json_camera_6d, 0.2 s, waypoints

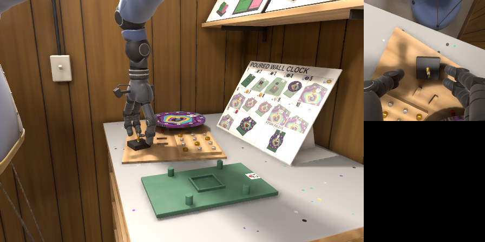R -130 40 910, 0 96 27, -57 -22 79, 84, tips 0 -54 177, 15 53 178, -15 52 178. Camera 337, 0 -96 -27
{"arm": {"position": [-0.130, 0.040, 0.910], "rotation": [-0.823, 0.155, -0.547, -0.569, -0.224, 0.791], "gripper": 0.084, "thumb": [0.000, -0.054, 0.177], "index": [0.015, 0.053, 0.178], "middle": [-0.015, 0.052, 0.178]}}

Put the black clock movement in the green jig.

{"arm": {"position": [-0.139, 0.040, 0.913], "rotation": [-0.818, 0.156, -0.554, -0.576, -0.224, 0.786], "gripper": 0.084, "thumb": [0.000, -0.054, 0.177], "index": [0.015, 0.053, 0.178], "middle": [-0.015, 0.052, 0.178]}}
